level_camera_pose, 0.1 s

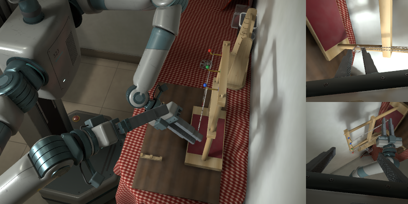R -17 655 437, 73 33 60, -57 78 25, 128. L 147 950 542, 78 55 -30, 51 -83 -20, 29. Base. Camera 1113, 0 80 59, 100 0 0
R496664359573533560443578525128 L537738385578555470551417480029 B500500500

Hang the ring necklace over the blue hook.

L537738385576557470553418479027
